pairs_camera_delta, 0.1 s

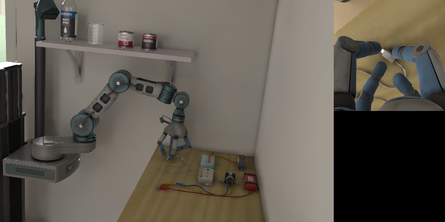R 22 199 1805, -18 95 26, 98 16 10, 35, tips 0 -33 157, 20 0 158, 0 21 124, -20 0 158. Base. Camera 678, 9 -96 -25

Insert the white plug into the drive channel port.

position x=+5 y=+3 z=+3 rotation rx=+1.4 ry=-8.7 rz=+2.3 grip=-1 index index_x=+0 index_y=+0 index_z=+0 middle middle_x=+0 middle_y=+0 middle_z=+0 ring ring_x=+0 ring_y=+0 ring_z=+1 | base forward=+0 left=+0 turn_left=+0.0
